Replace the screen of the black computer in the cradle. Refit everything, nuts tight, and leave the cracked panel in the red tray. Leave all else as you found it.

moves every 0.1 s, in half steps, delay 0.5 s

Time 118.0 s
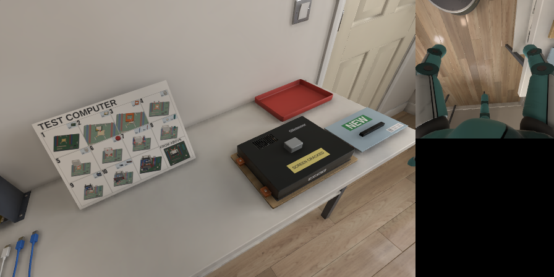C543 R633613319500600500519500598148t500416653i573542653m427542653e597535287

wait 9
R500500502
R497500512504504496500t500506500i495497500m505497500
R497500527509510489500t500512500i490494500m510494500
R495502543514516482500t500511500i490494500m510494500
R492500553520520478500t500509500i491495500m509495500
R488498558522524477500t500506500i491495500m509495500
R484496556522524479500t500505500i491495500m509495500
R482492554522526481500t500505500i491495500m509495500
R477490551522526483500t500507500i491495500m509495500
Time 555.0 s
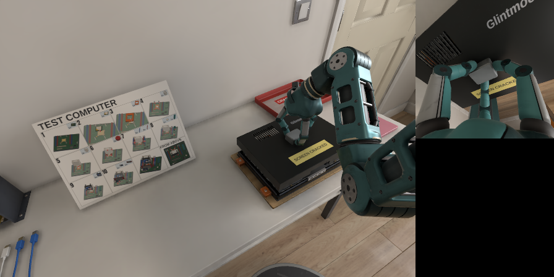C543 R557614368499600500583501444035t500474651i522512651m477513652e565586300

Ri465482476m537477474
Ri465482476m537477474
Ri465482476m537477474
Ri465482476m537477474
Ri465482476m537477474
R500500500i465482476m537477474
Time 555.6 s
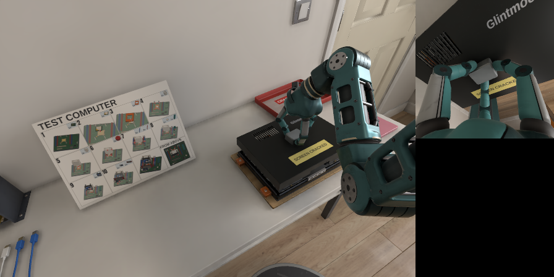C543 R557614368499600500583501444035t500474651i522512651m477513652e565586300

R500504500498500500500i465482476m537477474
R500514500i465482476m537477474
R500526500i465482476m537477474
R500532498i465482476m537477474
R500528498i465482476m537477474
R500520500i465482476m537477474
R500516500i465482476m537477474
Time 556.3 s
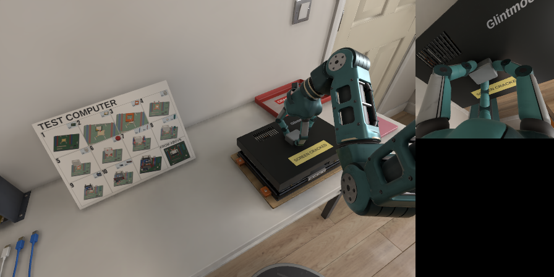C543 R557615368499600499583500444035t500474651i522512651m477513652e565586300

R500514500i465482476m537477474
R500514500i465482476m537477474
R500516498i465482476m537477474
R500522498i465482476m537477474
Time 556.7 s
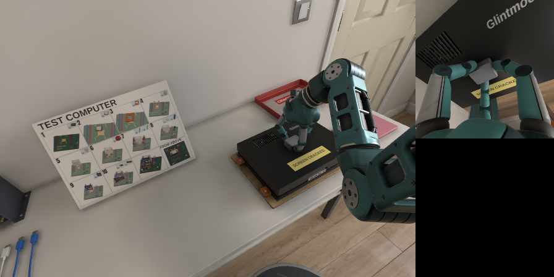C543 R557621368499600499583500444035t500474651i522512651m477513652e565587298

R500526498i465482477m537477474
R500530498i465480476
R500530498
R500530498
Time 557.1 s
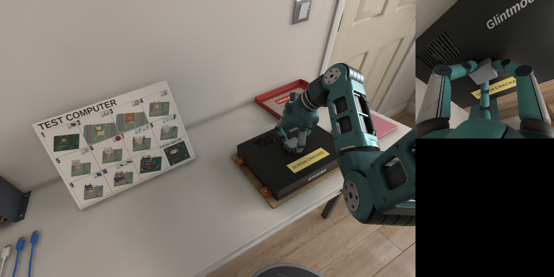C543 R557623368499600499583500444035t500474651i522512651m477513652e565587297

R500522500
R500512500
R500504500
R500498500
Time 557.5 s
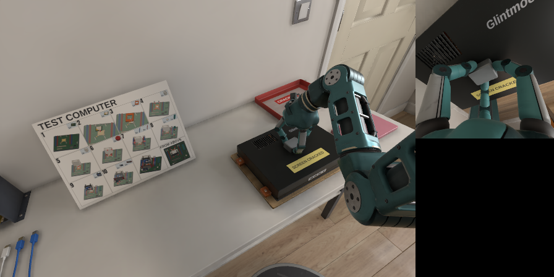C543 R557624368499600500583501444035t500474651i521512651m477513651e565587297

R500494498
hold
hold
Rt500522490i472484483m530483482
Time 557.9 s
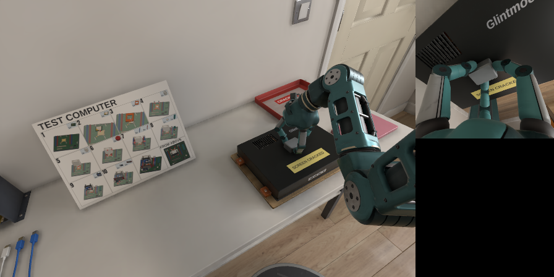C543 R557624368499600499583500444035t500474651i521512651m477513651e565587297

R500494500t500508497i490494496m511494496
Rt500499500i500500501m500500501
Ri501500500m499500500
Rt500499499i501501499m499500499
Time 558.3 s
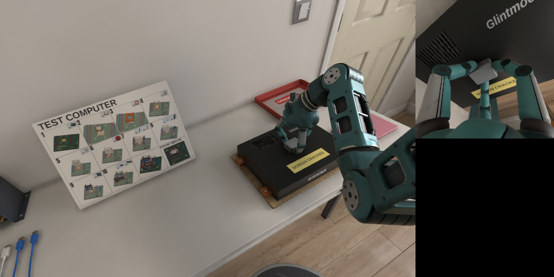C543 R557624368499600499583500444035t500474651i521512651m477513652e565587297

Rt500499500i501501499m499500499
Rt500495500i506503499m495503499
Rt500486501i512507501m489506500
Rt500482501i515509501m485509500
Rt500484501i515508501m487508500
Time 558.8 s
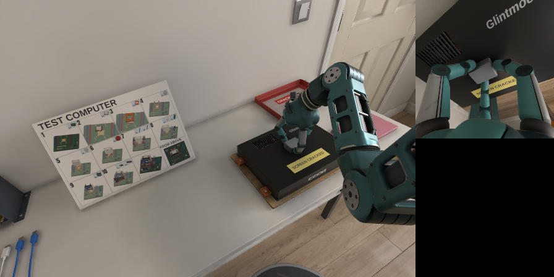C543 R557623368499600499583500444040t500471652i523514652m474515653e565587297

R500484500t500492500
R500460498t500497500
R499432496508500500500t500499500
R500412492518500500500
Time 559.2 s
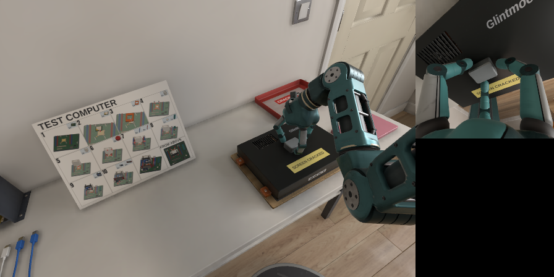C543 R557623368499600499583500444058t500462652i531518652m467519652e565587297

R501404484528500502500
R502412480534500503500
R502430482532500503500
R501448488524500501500
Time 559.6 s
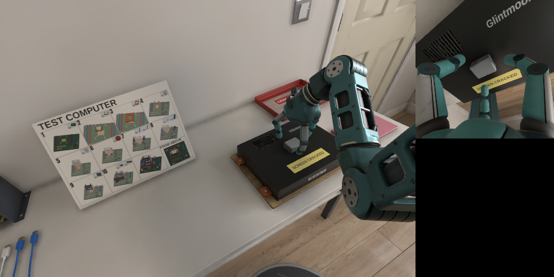C543 R557619368499600499583500444082t500450652i543525653m457525652e565587298

R499470494514500501500
R500488498
hold
R500500500500500500500
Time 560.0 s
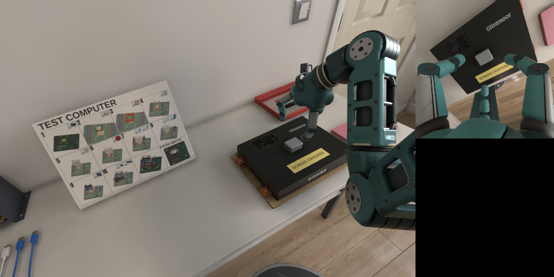C543 R557598365498598521583513446083t500450652i543525653m457525652e565587295

hold
hold
hold
hold
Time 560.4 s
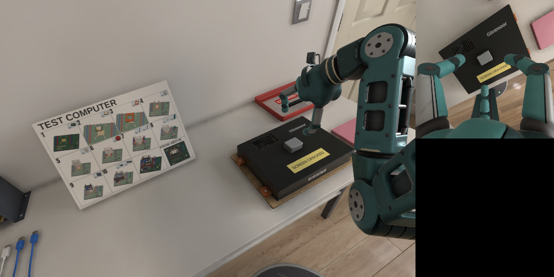C543 R557593364497595530583519447083t500450652i543525653m457525652e565588292

hold
hold
hold
hold
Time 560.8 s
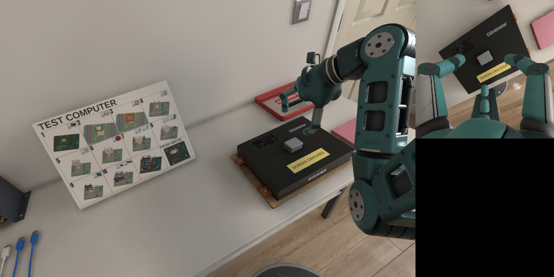C543 R557593364497595530583519447083t500450652i543525653m457525652e565588292

hold
hold
hold
hold
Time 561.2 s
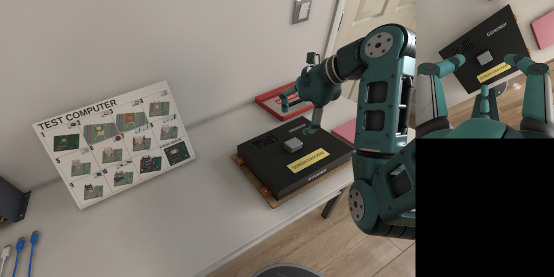C543 R557593364497595530583519447083t500450652i543525653m457525652e565588292

done
